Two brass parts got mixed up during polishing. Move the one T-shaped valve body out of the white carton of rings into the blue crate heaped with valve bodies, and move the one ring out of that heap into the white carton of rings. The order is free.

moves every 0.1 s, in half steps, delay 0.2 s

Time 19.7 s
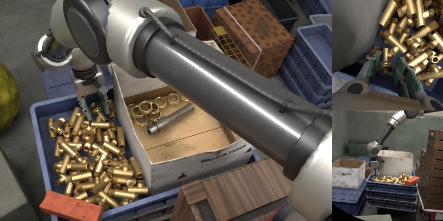C555 R465715399513598487410506456041

R501478497
R501478497
R504480498
R504484498
R502486499
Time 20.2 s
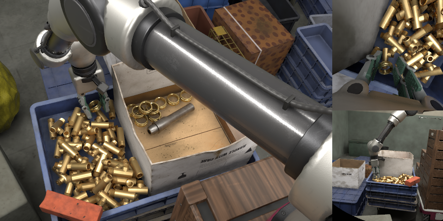C555 R466711399513598488410506456041

hold
hold
R502496499
hold
R502492499
R500474496
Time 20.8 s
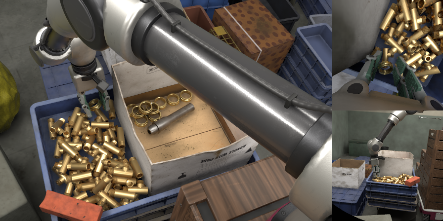C555 R466709399513598487410506456041

R499452489
R499424480
R502406470501500502500
R503396462502500504500
R505396457504500503500
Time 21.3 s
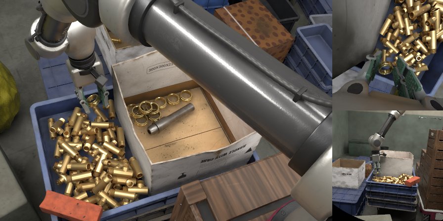C555 R465698396512599488410506456041

R508396453504500503500
R511398452504500503500
R520400452505502504500
R532404452505502504500
R552414456503500505500
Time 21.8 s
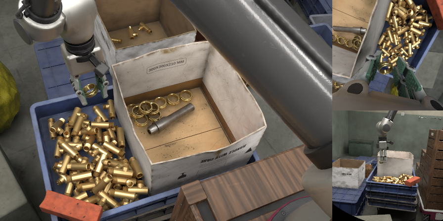C555 R467672385508599492410504456041

R569428460502500504500
R587448469504502503500
R599464479505502504500
R605484487505500504500
R604500492506500504500
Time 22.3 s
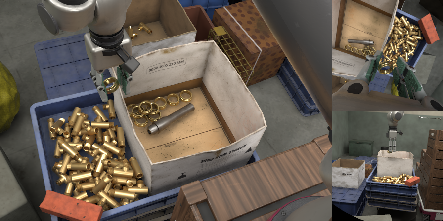C555 R484654375504600496410502457041

R594522495505502502500
R585542495504502503500
R571566498504500503500
R558584500506500504500
R545596500
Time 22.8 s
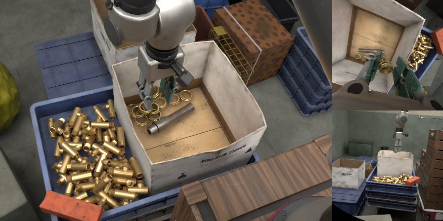C555 R508660373500600500409500458041

R534600501
R525602501
R516580501
R507538501
hold
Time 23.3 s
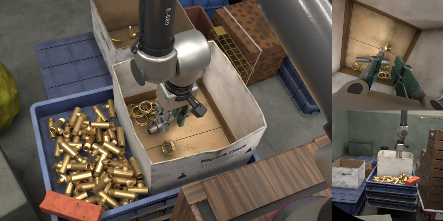C555 R517686373499600502409500458030

R500496500500500500500
hold
hold
R502478499500500500526
R502454499
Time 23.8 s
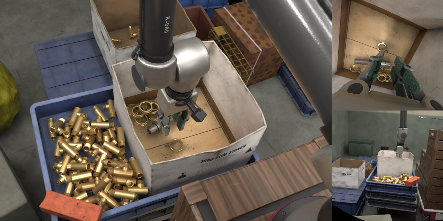C555 R518688374499600502409500458030

R502428499
R502412499500500500540
R502402499500500500540
R502400499500500500540
R502408499500500500534
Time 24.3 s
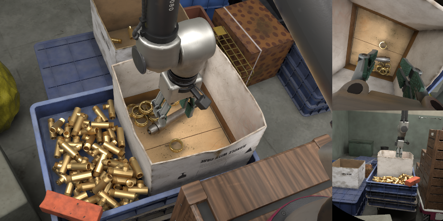C555 R518673374499600503409500458073

R502422499
R502444499
R502462499
R502480499
hold
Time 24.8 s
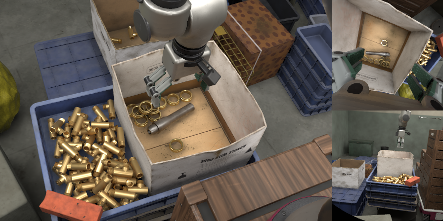C555 R518654374498600503409500458112

hold
hold
hold
hold
hold
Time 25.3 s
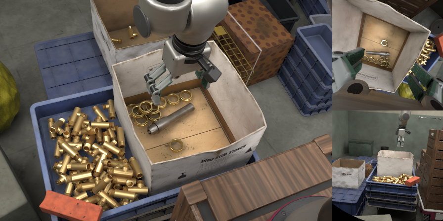C555 R518652374499600503409500458112

hold
hold
hold
hold
hold
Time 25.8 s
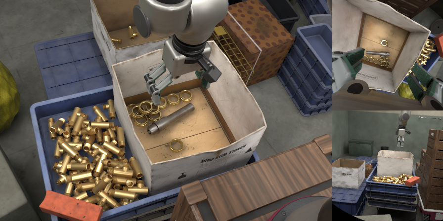C555 R518652374499600503409500458112

done
